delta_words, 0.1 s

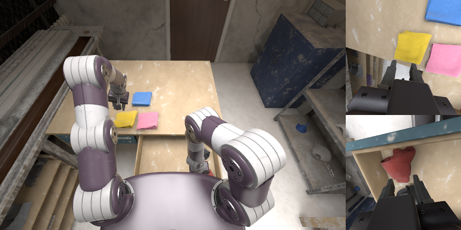R 161 862 208, 27 96 1, -96 27 -2, 47. L -301 661 515, -26 96 6, 96 26 1, 35. Base. Head 0 55. Camera 1650, 0 82 57, 100 0 0

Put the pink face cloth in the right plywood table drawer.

R up 1 tipaway 0 L right 0 B500500500 E499500
